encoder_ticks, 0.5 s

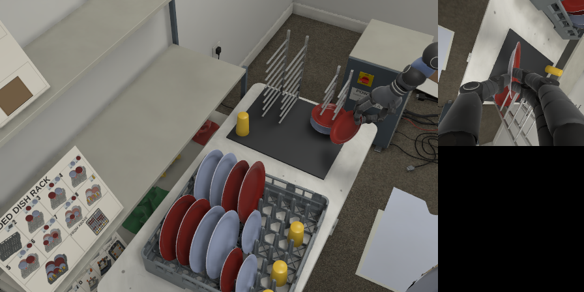R joints 72 63 -71 107 -67 -1 75, 793 -329 966, 29 39 -87, 49 72 49, 0, tips 0 -11 175, 15 9 178, -15 9 177. Torso joints 721. Base. Camera -47 712 2219, 59 -30 -75, -47 -88 -1
2872,2766,1238,3263,1289,2036,2905,0,0,-11,175,15,9,178,-15,9,177,721,0,0,2048

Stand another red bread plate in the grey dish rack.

3004,2655,1111,3252,1213,2105,2681,0,0,10,164,15,-11,168,-15,-10,168,723,0,0,2048
